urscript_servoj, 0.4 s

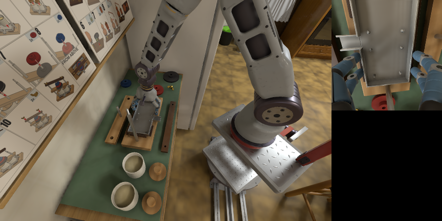R joints 52 34 121 7 19 -18, 576 -382 74, 10 -6 -99, 75 -65 12, 100, tips 18 -57 147, 18 59 147, -18 59 147, -18 -56 146. Torso joints 454. Base. Camera 742 97 688, -31 -53 -79, -86 51 0
servoj([0.9023, 0.5855, 2.1085, 0.1299, 0.3357, -0.3127])
rq_move(52)
set_thumb([0.018, -0.057, 0.147])
set_index([0.018, 0.059, 0.147])
set_middle([-0.018, 0.059, 0.147])
set_ring([-0.018, -0.056, 0.146])
set_torso([0.454])
set_base([0.000, 0.000, 0.0000])

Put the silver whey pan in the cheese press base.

servoj([0.9079, 0.5901, 2.1230, 0.1796, 0.3042, -0.3718])
rq_move(15)
set_thumb([0.018, -0.066, 0.147])
set_index([0.018, 0.068, 0.147])
set_middle([-0.018, 0.068, 0.146])
set_ring([-0.018, -0.074, 0.145])
set_base([0.000, 0.000, 0.0001])
